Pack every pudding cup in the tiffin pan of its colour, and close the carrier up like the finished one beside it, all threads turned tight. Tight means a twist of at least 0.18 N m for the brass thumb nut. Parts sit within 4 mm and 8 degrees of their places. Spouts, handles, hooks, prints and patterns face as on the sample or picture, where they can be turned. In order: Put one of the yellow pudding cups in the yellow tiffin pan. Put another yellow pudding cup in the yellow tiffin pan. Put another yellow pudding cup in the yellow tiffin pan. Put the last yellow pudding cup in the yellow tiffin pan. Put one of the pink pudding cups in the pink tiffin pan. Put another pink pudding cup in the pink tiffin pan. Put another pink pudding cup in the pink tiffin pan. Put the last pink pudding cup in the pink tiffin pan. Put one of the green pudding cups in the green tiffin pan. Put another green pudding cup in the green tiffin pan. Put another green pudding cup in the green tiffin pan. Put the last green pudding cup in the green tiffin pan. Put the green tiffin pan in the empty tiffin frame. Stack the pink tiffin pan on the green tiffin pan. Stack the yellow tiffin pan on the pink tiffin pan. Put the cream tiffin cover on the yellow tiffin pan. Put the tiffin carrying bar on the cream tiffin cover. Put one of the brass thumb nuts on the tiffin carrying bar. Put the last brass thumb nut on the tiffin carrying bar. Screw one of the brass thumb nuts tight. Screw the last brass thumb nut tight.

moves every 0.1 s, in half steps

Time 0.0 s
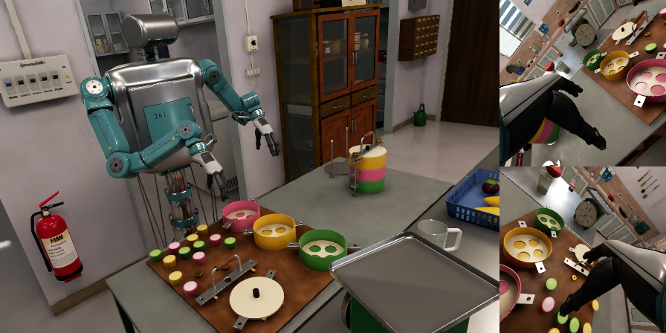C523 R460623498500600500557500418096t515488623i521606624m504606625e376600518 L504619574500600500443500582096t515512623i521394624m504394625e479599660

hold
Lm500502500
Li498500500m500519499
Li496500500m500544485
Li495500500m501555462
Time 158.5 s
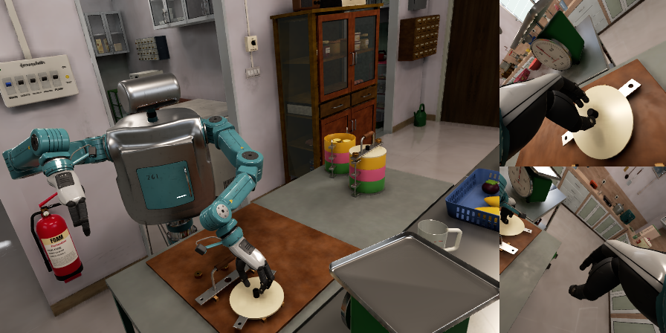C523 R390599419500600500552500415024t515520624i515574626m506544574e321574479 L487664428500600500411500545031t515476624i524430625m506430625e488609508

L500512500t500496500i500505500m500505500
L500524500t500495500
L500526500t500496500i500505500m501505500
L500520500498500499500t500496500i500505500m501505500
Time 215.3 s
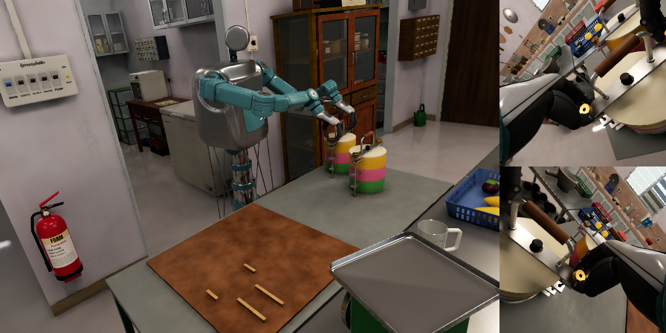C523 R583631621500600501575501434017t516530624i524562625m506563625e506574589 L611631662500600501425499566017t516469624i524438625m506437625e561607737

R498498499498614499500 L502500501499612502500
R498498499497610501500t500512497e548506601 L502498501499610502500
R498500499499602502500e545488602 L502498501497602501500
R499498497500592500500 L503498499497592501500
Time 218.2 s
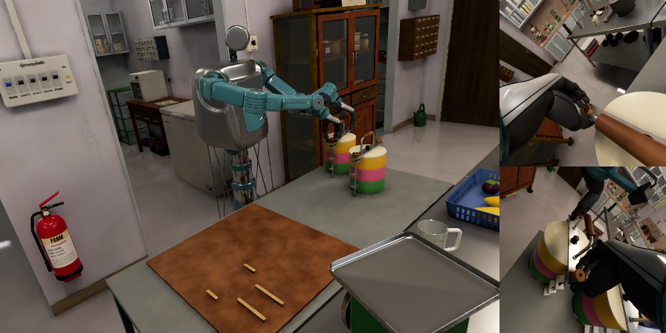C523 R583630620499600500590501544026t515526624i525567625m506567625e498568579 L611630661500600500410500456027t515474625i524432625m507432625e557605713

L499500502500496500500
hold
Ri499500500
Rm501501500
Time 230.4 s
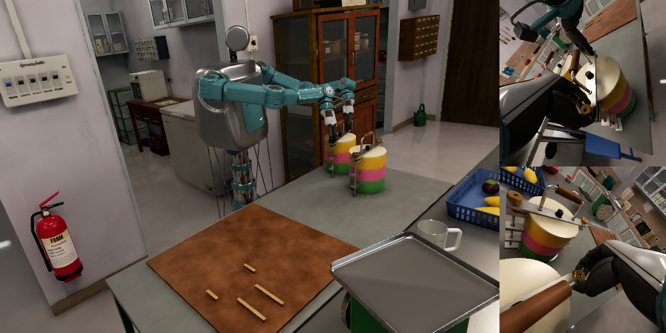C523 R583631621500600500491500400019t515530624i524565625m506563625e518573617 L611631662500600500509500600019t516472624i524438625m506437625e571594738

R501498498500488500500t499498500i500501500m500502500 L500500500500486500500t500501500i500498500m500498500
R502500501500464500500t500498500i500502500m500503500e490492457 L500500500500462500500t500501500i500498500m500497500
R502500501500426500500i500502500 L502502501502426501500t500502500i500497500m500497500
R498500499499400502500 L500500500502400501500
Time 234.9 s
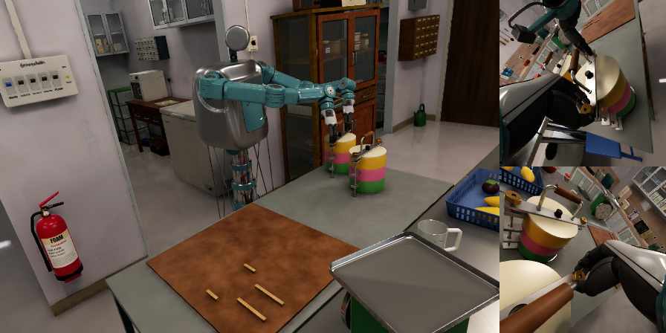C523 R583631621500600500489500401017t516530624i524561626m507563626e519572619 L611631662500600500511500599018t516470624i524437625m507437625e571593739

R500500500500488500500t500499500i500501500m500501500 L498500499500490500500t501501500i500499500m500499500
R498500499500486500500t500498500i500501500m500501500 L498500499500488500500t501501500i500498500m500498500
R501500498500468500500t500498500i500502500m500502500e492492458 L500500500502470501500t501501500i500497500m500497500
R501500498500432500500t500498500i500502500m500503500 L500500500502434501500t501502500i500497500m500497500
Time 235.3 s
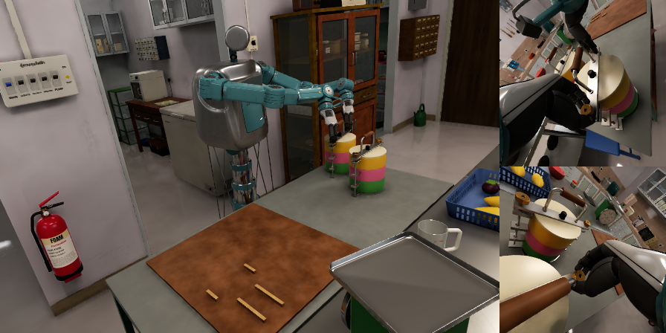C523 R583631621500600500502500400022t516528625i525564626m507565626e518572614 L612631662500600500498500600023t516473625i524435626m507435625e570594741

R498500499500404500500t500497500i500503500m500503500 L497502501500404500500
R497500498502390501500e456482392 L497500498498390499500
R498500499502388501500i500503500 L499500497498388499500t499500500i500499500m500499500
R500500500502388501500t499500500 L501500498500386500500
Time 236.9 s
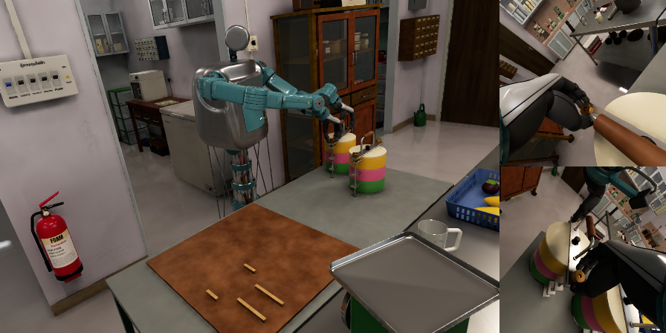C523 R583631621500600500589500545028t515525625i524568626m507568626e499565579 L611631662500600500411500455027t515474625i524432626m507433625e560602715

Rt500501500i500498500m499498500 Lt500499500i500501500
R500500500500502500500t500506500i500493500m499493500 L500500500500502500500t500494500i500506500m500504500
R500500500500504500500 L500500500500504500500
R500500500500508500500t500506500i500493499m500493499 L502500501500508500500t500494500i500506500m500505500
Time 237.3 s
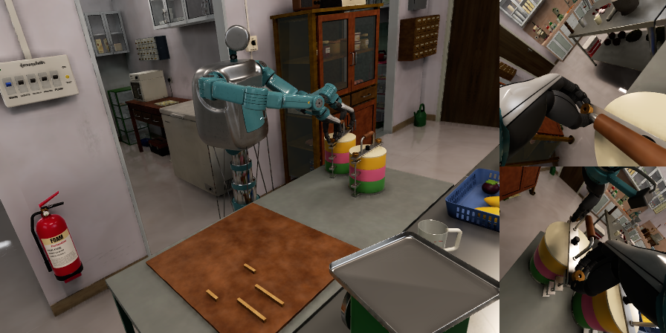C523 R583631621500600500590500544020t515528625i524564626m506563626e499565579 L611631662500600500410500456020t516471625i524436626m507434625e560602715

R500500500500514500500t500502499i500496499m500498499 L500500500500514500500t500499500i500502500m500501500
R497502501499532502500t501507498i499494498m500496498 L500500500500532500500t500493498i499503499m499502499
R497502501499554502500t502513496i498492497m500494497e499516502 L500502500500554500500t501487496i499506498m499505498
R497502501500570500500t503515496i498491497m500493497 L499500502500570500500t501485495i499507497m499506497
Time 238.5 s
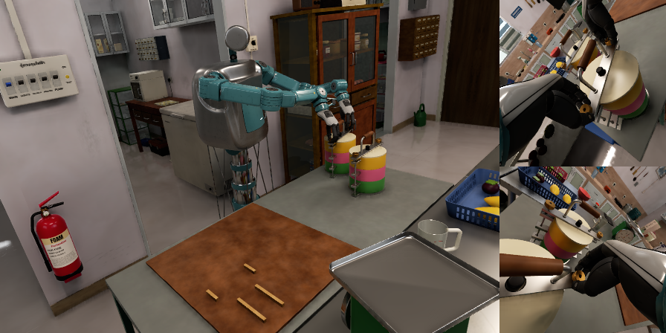C523 R583631621501600501519500402017t514530624i524562626m507562625e515573605 L611631662500600501481499598017t516469625i524438626m506436625e569596745

R502500501499586502500 L503500499497584501500
R499500502499550502500t505515496 L502498497497550501500
hold
hold
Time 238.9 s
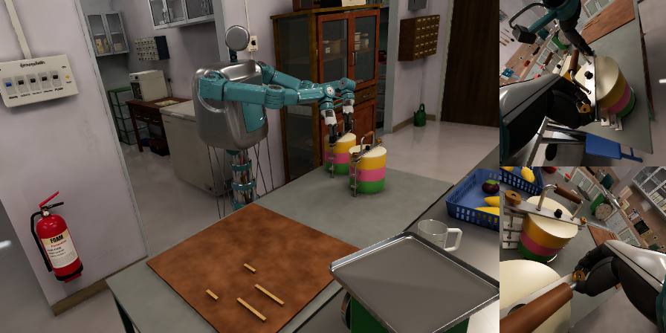C523 R583631621500600500489500401017t514530624i524562626m507562625e519573619 L611631662500600499511501599017t516469625i524439626m506437625e571592739

Rt504513496i499492498m499494498 L500500500500500500500
hold
hold
Lt499484495i499506498
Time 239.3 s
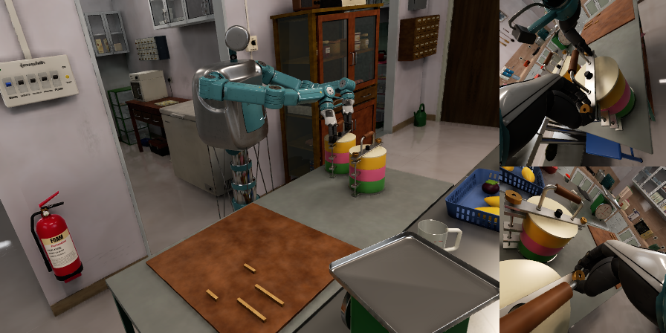C523 R583631621500600500489500401017t515530624i525563626m506562626e519573619 L611631662500600499511501599017t516469625i524439626m506437625e571592739

hold
R500500500500498500500t502506499i499496499m500497499 L501500498500498500500t499492498i499503499m500503499
R500500500500494500500t499500500i500499500m501500500 L502500497500494500500t501500500i499500500m500501500
R500500500500490500500t500499500i500501500m500501500 L502500497502490501500t500501500i500499500m500499500
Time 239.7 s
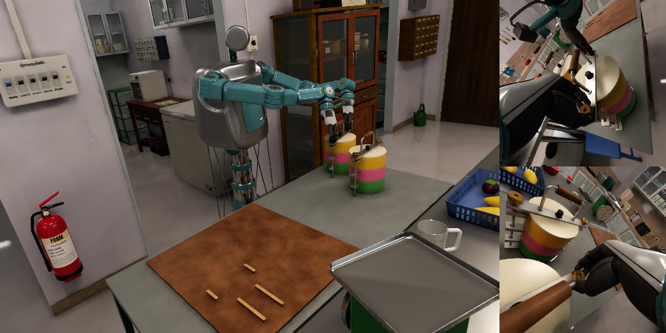C523 R583631621500600500492500400019t515529624i525564626m506562626e519574618 L611631662500600500508500600019t516471625i524438626m506436626e571592740

R500500500500488500500t500499500i500502500m500502500 L503500499502486501500t500501500i500498500m500498500
R503500499502466501500t500498500i500502500m499502500 L503500499500466500500t500501500i500497500m500497500
R503500499502430501500t500497500i500503500m500503500 L500502500501430498500t500502500i500497500m500497500
R500500500500402500500t500496500i500503500m500504500e463492396 L498500499501402498500t500504500i500496500m500497500
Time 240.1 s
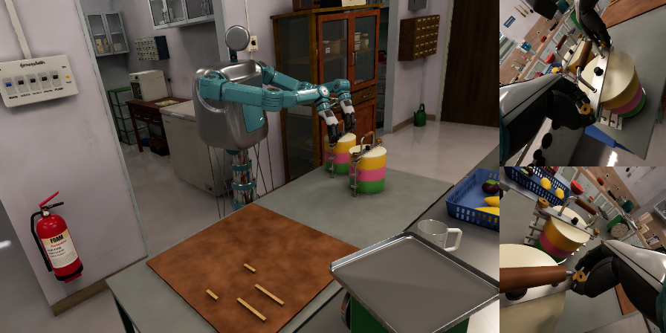C523 R583631621500600500519500402023t515527624i525566626m505565626e516574609 L612631662500600501481499598023t516473625i524435626m506434626e570594744

R497500498500392500500t500498500 L498500499500390500500
R498500499502388501500i499502500 L500500500497388501500t500501500i500497500
R500500500502388501500t500501500i499501499e445482411 L501500498498386499500i500499500
R498500499503388499500i499500499m501500499 L501500498500386500500t499499500
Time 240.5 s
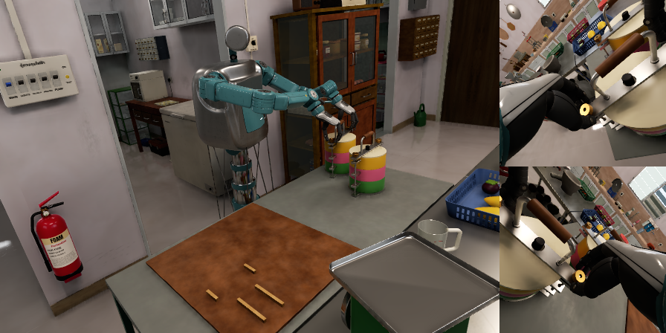C523 R583631621499600499589500455028t515525624i524568626m506568626e506571588 L611631662500600500411500546028t516475625i524432626m506432626e566600742

R498500499503390499500 L501498498500388500500
R501500498502398501500e467478461 L498500499500396500500
R503500499500412500500 L500500500503410499500
R503498499501422498500 L499500502503422499500
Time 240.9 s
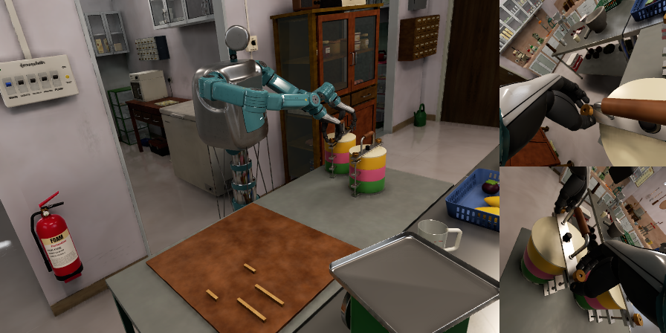C523 R582631621499600499597501524027t515526624i524568625m507568625e499567579 L611631662500600499403500477028t515475625i524432626m506432626e563603724

R503500499503436499500e499498497 L497502501502436501500
R502498497501464498500 L498500499502462501500
R503498499500486500500
hold
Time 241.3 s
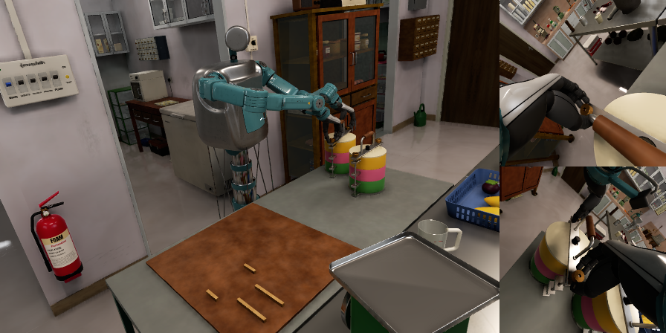C523 R583631621500600500589500546027t515526624i524568625m507568625e498567579 L611631662500600500411500455028t515475625i524432626m506432626e561602715

R499500502500500500500
hold
hold
R500502500500504500500t500504500i500496500m500497500 L500502500500502500500t500494500i500505500m500504500
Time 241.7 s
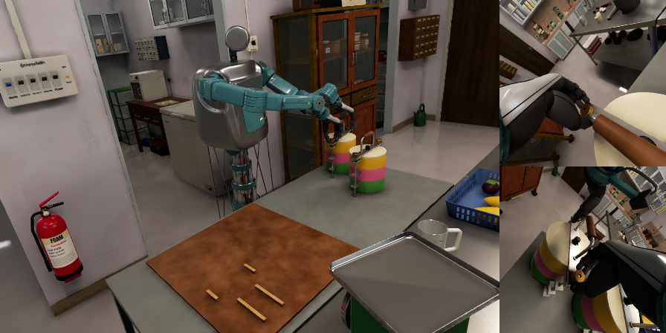C523 R583631621500600500589500545027t515526624i524568625m507568625e498567579 L611631662500600500411500455028t515475625i524432626m506432626e561602715

R500502500500506500500t500505500i500495500m500495500 L502502501500506500500t500492500i500506500m500505500
R500502500500510500500t500505500i500495500 L500502500500512500500i500506500m500505500
R500500500500518500500t500500499i500495500m500495500 L500500500500520500500t500498499i500502500m500506500
R500502500499542502500t500502500i500499500m499500500e499502502 L500500500500542500500t500494498i499503499m500502499
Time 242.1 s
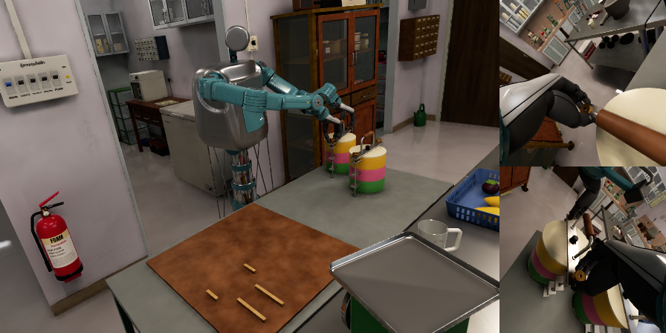C523 R583631621500600500594500535021t514528624i524563626m507564626e498566578 L611631662500600500406500466020t515471625i524436626m506437626e562602718

R500502500499566502500t501508498i500497499m500498499 L500502500500566500500t500488497i499506498m500504498
R499500502500584500500t502513497i499495498m500495498 L500500500499582502500t501486496i499507498
R500500500501598498500t502514496i499494498m500493497 L500500500499596502500t501485496m500504498
R502500501501608498500t502513496i498493498m499492497e540510546 L500500500499606502500t501485496i499508498m500505498e519486592
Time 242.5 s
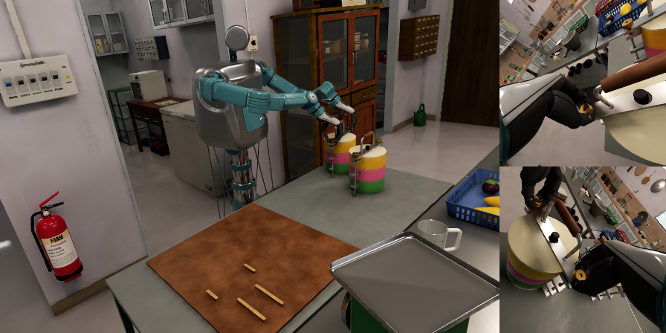C523 R583631621499600500598501482018t515531624i524563625m507564625e501569582 L611631662500600501402499519017t516469625i524437626m506437625e564603733

R502498501500612500500 L502500501498612499500t501484495m500506497
R503498499498612499500 L502500501497612501500
R501498498498612499500e552514590 L503500499499610502500t500484495
R501498498500608500500 L503500499499606502500i498508497
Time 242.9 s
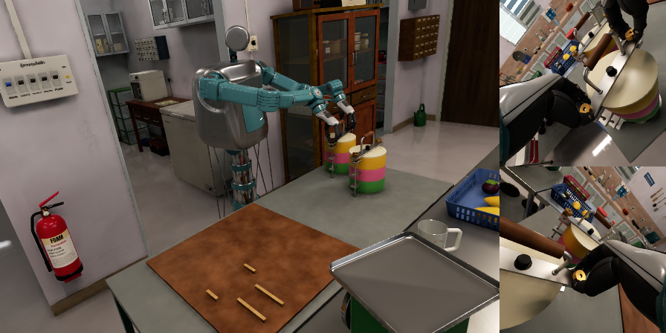C523 R583631621500600500554500416018t515530624i523562625m506563625e512572597 L611631662500600501446499584017t516469625i525437626m506437625e568597746

R501498498500602500500 L501498498499602502500
R501498498499596502500 L502498497498596499500
R498498499499566502500 L500498496498568499500
R498498499498530499500 L499498497497530501500
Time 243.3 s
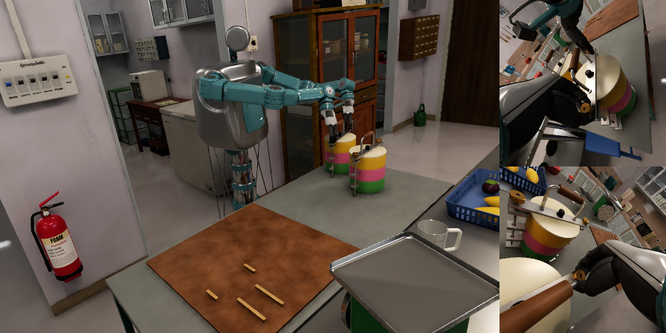C523 R583631621500600501490501401018t515531624i523563625m506564625e519574617 L611631662500600500510500599017t516469625i525437625m506437625e572592740

hold
Rt501512497
Rt501508498i500496499m500496498 Lt499486495i498507498m500505498
R498498499500496500500t500504499i500498499m500498499 L500498496502498501500t500493498i499503499m500502499
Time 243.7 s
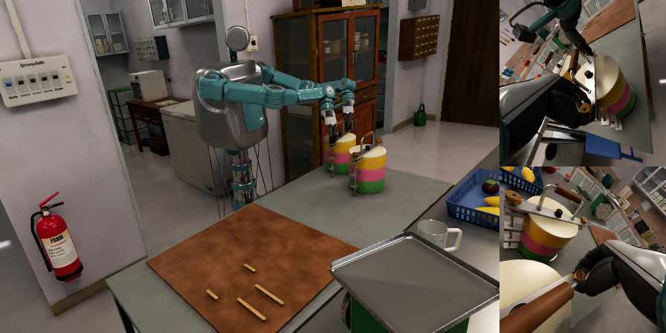C523 R583631621500600500489500401018t515530624i523563625m506564625e519574619 L611631662500600499511501599017t516469625i525437625m506437625e572591740

R498498499500492500500t500500499i500501500m500501500 L500498496503494499500t500501500i500499500m500499500
R499498497500490500500t500499500 L500498496503490499500
R498498499500486500500t500499500i499502500m500502500 L499498497500484500500t500501500i500498500m500498500
R500500500500458500500t500499500i500502500m500503500e488492449 L498500499500458500500t500501500i500498500m500497500
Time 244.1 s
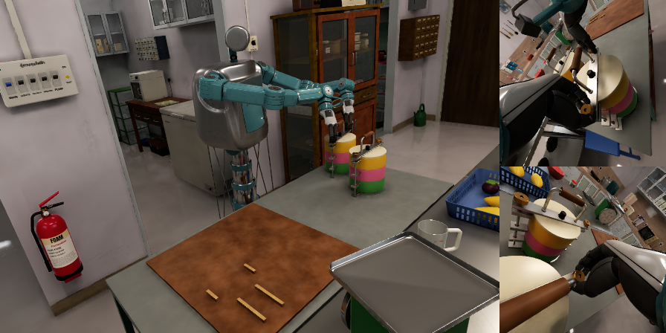C523 R583631621501600500500500400022t515528624i523565625m506565625e518574615 L612631662500600500500500600022t516473625i525436625m506436625e572592741

R501500498500422500500t500498500i500503500 L500500500502422501500t500502500i500496500m500496500
R498500499501400503500i500502500 L498500499500400500500t500502499m500498500
R498500499501394503500 L497500498500394500500
R500502500500392500500i500501500e450482407 L498500499500390500500
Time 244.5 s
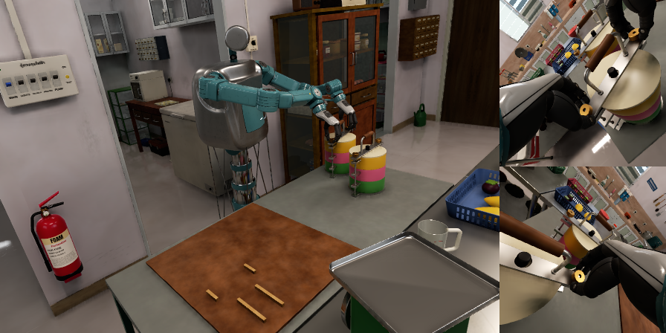C523 R583631621499600500558500418026t515526624i523567625m506567625e511572597 L611631662500600501443499582027t516474624i525432625m506433625e569596746

R500502500503390499500 L501500498500388500500t499500500
R498500499502388501500 L501500498498386499500i499500500
R498500499502386501500e453480441 L501500498500386500500m501499501
R500500500502396501500e469470462 L500500500501396498500
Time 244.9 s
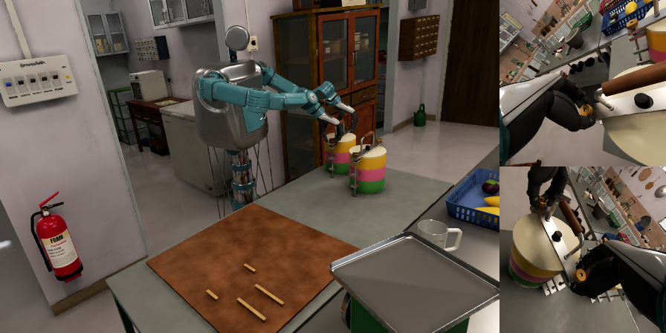C523 R582631621499600499600501496027t515526624i523568626m506567625e501568581 L611631661499600499400499505027t515474624i524432625m506432625e566601733

R503498499503414499500 L500500500503412499500
R504498498503426499500 L499502502502424501500
R504500498501440498500 L499502502502438501500
R503500499501466498500m501500500 L500500500503466499500
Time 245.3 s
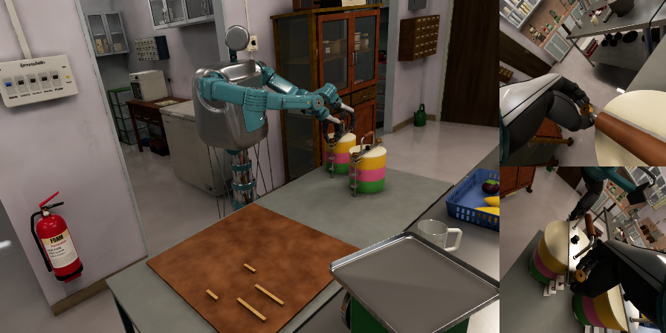C523 R583631621500600500590500544027t515526624i523568626m506567625e498566579 L611631662500600500410500456028t515474624i524432625m507432626e563601718

hold
L500500500500500500500
R500500500
R501500498500502500500t500504500i500495500m500495500 Lt500495500i500505500m500505500
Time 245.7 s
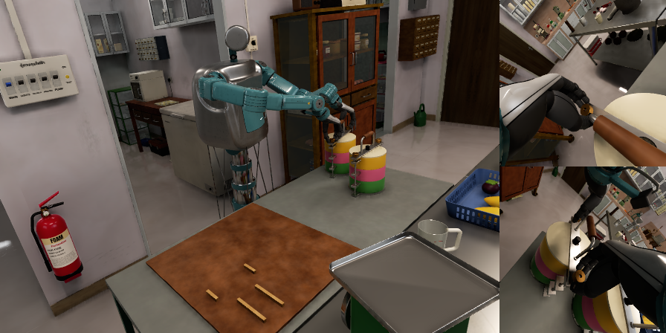C523 R583631621500600500589500545027t515526624i523568626m507567625e499567579 L611631662500600500411500455027t515474624i524432625m507432626e562600716

R500500500500504500500t500505500 L498502499500504500500m500506500
R500500500500508500500i500494500m500495500 L499502502500508500500t500495500i500505500m500506500
R498500499500512500500t500499500i500499500m500499500e501488498 L499502502500514500500t500496500i500505500m500500499
R498502499500524500500t500505499i500497499m499497499 L497502501500526500500t500499500i500501500m500503499
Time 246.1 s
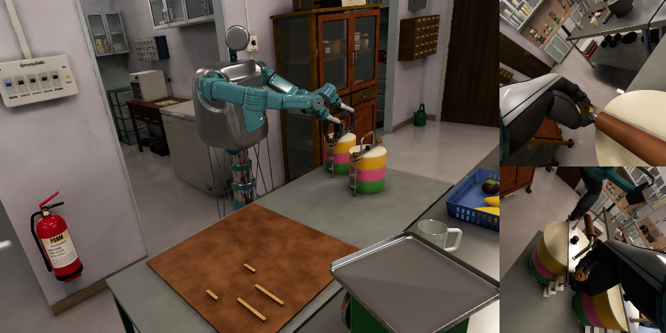C523 R583631621500600500592500539021t515528624i524564626m507564626e499566579 L611631662500600500408500462019t516470625i524437626m507435626e563601718

R498502499499548502500t501510497i499494498m499495498e502498501 L500502500499548502500t500493498i499503499m499505498
R497500501499568502500t501514496i499492497m499493497 L500500500499568502500t500488496i499506497m499508497
R499500502500584500500 L500500500500582500500t500490497i499505498m499506498
R502500501498598499500i499491497m500492497 L499500502500598500500t500489497m500506498
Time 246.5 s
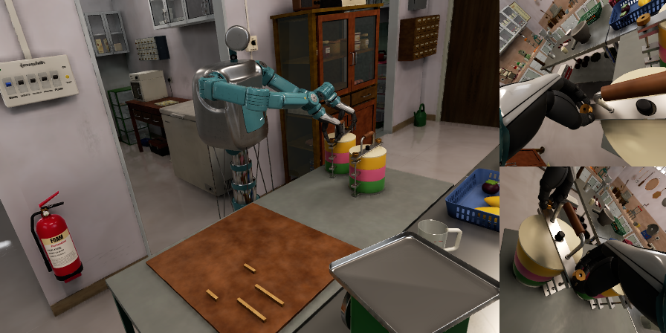C523 R583631621499600500599501488017t514531624i524564625m506562625e500566580 L611631662500600500401500513017t516469624i524438625m506436625e565602730

R502498501498610499500t503512497e542510552 L499500502500608500500t500488496i499505499
R502498501499614497500m500494498 L500500500500612500500t500487496i499506499m500507498
R502498501501612498500i498492498 L502500501499612502500t499487496i499507498
R502498501500610500500e551516592 L502500501499610502500
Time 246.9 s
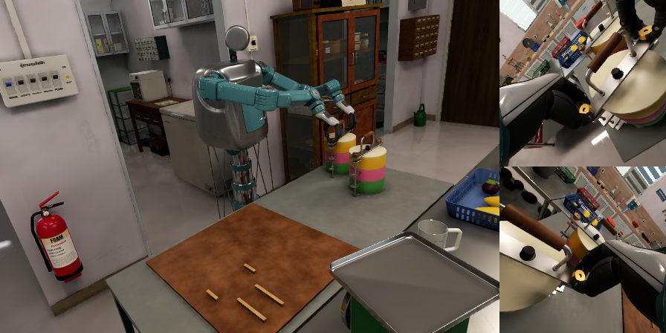C523 R583631621500600501559500420017t514530624i524563625m506561625e510570593 L611631662500600501442499581017t516469624i524438625m506436625e568598745

R502498501499608502500 L502500501499606502500i499506498
R502498501500602500500 L503498499499600502500
R502498501500592500500t504514496 L503498499497592501500
R500500500500560500500 L501498498498560499500
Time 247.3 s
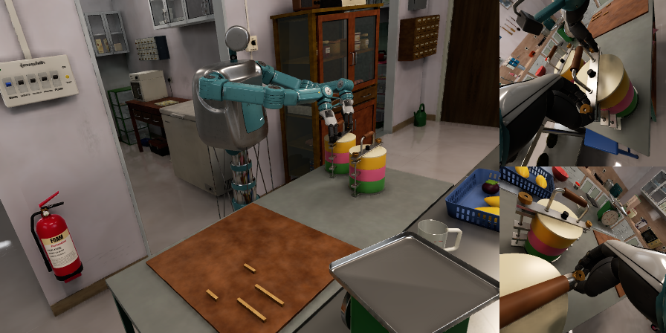C523 R583631621500600500494500400017t514530624i524563625m506562625e518573614 L611631662500600500506500600017t516469624i524438625m506437625e572592742

R500500500500524500500 L501498498498524499500
Rt504512497i499493498m500496498
Rm500495498
Rt503510497i499494498m500496498 Lt499489497i499504499m500505498
R503498499500496500500t501504499i499498499m500498499 L502498497502496501500t499496499i500502499m500502499
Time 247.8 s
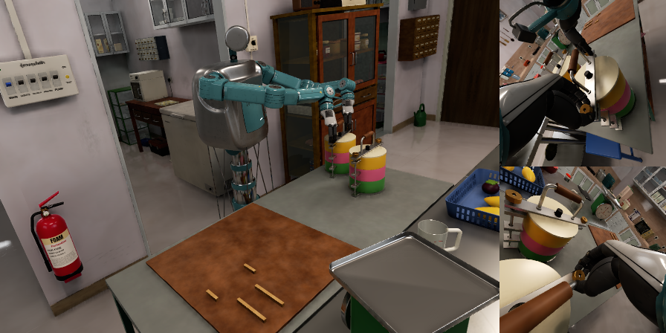C523 R583631621500600500489500401017t514530624i524563625m506562625e519573618 L611631662500600499511501599017t516470624i524438625m506437626e572591740

R503498499500492500500t500499500i500501500m500501500 L502498497502492501500t500501500i500499500m500499500
R500498500500490500500t500499500i500501500m500501500 L501498498503488499500t500501500
R500500500500484500500t500498500i500502500m500502500 L501500498503482499500t500501500i500498500m500498500
R503500499500452500500t500498500i500502500m500502500e485490445 L501500498502452501500t500501500i500497500m500497500
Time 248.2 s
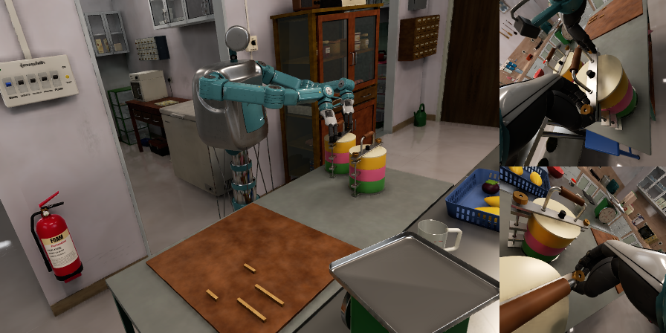C523 R583631621500600500497500400021t514528624i524565625m506563625e518573615 L611631662500600501503499600021t516473625i524437625m506436626e572591741

R501500498500416500500t500497500i500503500m500503500 L500502500500416500500t500502499i500496500m500496500e479532532
R498500499500396500500t500498500m500503500 L497500501500396500500
R496502500500390500500m500502500e453482397 L498500499500390500500t500501500
R498500499500388500500m500502500 L501498498498386499500t499500500e480534470
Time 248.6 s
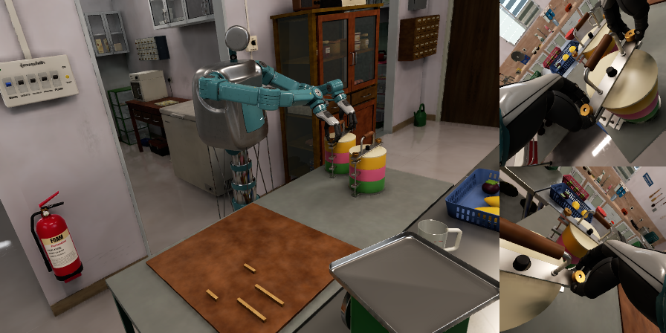C523 R583631621500600500554500416026t514526624i524568625m506567625e511569595 L611631662499600501447499585026t516474624i524433625m506432626e568598745

R500500500502388501500t501500500 L501500498498386499500
R500500500502388501500 L500500500500386500500t499500500i500499500
R500500500502388501500e458478448 L500500500502388501500e491506412
R500500500502400501500 L498500499503400499500
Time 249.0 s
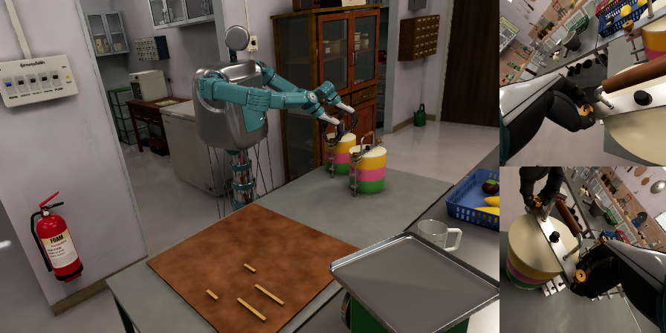C523 R582631621499600499600501492027t515526624i524568625m506568625e501566581 L611631662499600499400499509027t515474624i524432625m506432626e564603731

R501498498503418499500e487482483 L500500500503416499500
R502500497503428499500 L498502499502426501500
R504498498501448498500 L498500499502448501500
R503498499501476498500 L498502499503476499500
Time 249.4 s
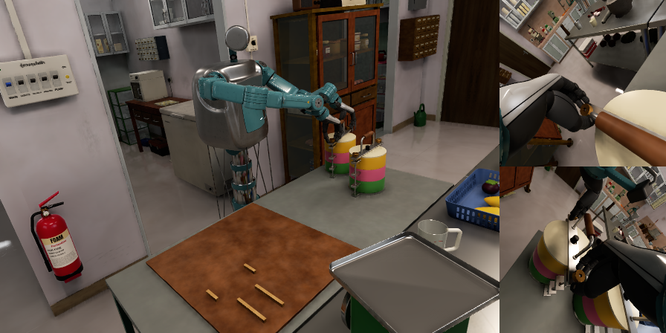C523 R583631621500600500590500543027t515526624i524568625m506568625e499564579 L611631661499600499410499457027t515474624i524432625m506432626e562601717

hold
L500500500500500500500
Ri500499500m500499500 L500500500m500501499
R500502500t500505500i500495500m500495500 L500500500500502500500t500496500i500504500m500506499
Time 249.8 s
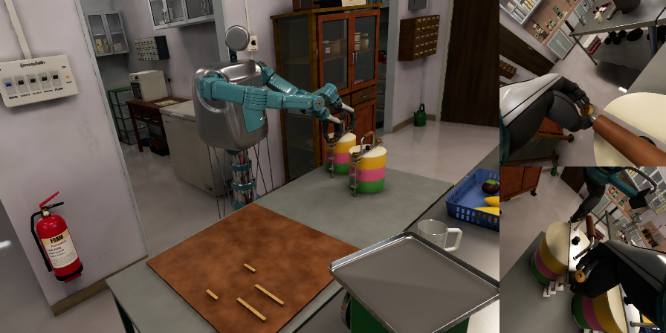C523 R583631621500600500589500545027t515526624i524568625m506568625e499565579 L611631662500600500411500455027t515474624i524432625m506432626e562601716

R500502500498504499500 L500502500500504500500m500505500
R499502502498508499500i500494500m500495500 L500502500500510500500t500496500i500504500
R500500500500514500500t500499500i500499500m500495500 L500500500500514500500t500496500i500504500m500498500
R500502500501530503500t501504499i499498499m500498499e500500500 L500500500500532500500t500498499i500501499m500502499
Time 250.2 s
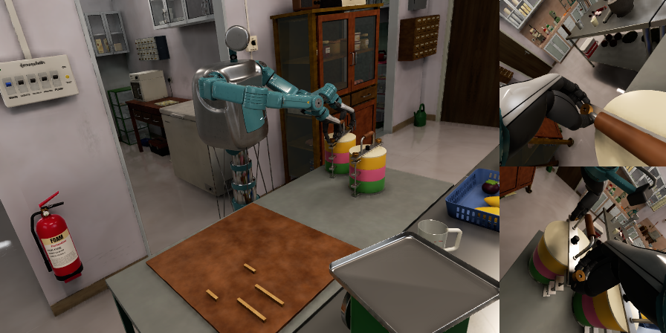C523 R583631621500600500592500540020t514528625i524563626m506563626e499564579 L611631662500600500408500460021t516471624i524435625m506435626e562602718

R499502502499554502500t502510498i499496499m500496498e499514502 L500500500500554500500t500493498i499503499m500505498e514504556
R499500502500570500500t502515496i499493498m500494497 L499500502500570500500t500491498i499503499m500506498
R500500500500586500500i499493498m500493497 L499500502499584502500t500492498
R500500500500600500500t502514496i499492498m500491497 L500500500499600502500t500492498i500504499
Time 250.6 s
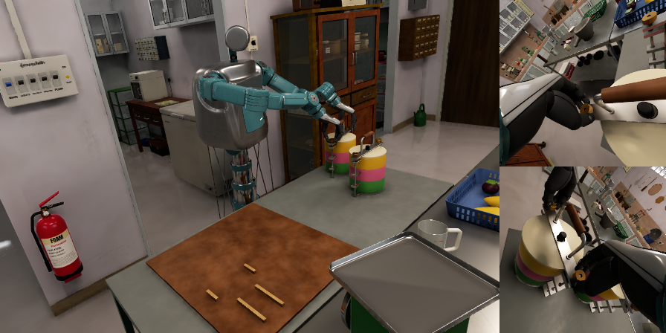C523 R583631621499600500600501493018t515530624i524563625m506564626e500567581 L611631662499600500400499508018t516470624i524436625m506436625e565602731

R500500500498610499500t502512497i498493498m500492497 L500500500500608500500t499492498m500506498
R500500500498614499500t502514496m499491497e552516574 L500500500500612500500t500490497i499504499
R501500498500612500500 L500500500499612502500t500488497i499505499m500507498
R501500498500610500500i499493498m499492497 L500500500499608502500
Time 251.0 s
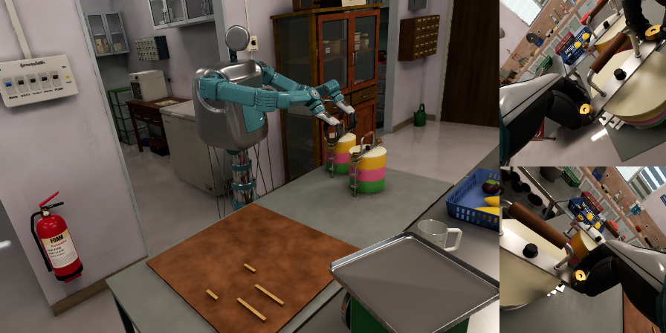C523 R583631621500600500571500430018t515530624i524562625m506563626e510571595 L611631662499600501429499571018t516470624i524437625m506436625e568597745

R500500500500606500500e545512599 L500500500497604501500
R500498500498600499500 L501500498498600499500t499488496
R500498500497586501500 L501500498498588499500
R500500500499550502500 L499498497500554500500
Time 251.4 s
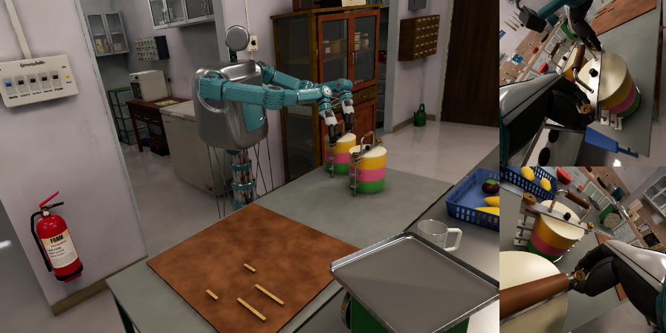C523 R583631621500600500497500400017t515530624i524562625m506563626e518573616 L611631662500600500502500600017t517470624i524437625m506437625e572592741

R500500500500518500500
hold
Rt501510498i499495499m500494498 L499498497500500500500
R500500500500498500500t500507498i499497499m500496498 Lt499491498i499503499m500504499
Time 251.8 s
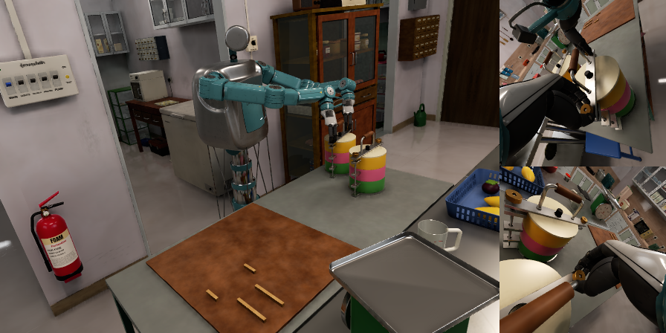C523 R583631621500600500489500401018t515530624i524562626m506563626e519573619 L611631662500600500511500599017t517470624i524437625m506437625e572591739

R500498500500494500500t500502500i500499500m500499500 L499500497500496500500t500497500i500501500m500501500
R500500500500492500500t500499500i500501500m500501500 L499500497500492500500t500501500i500499500m500499500
R499500497500488500500t500499500m500501500 L500500500500488500500t500501500i500498500m500498500
R501500498500478500500t500498500i500502500m500502500 L500500500500478500500t500501500i500497500m500498500
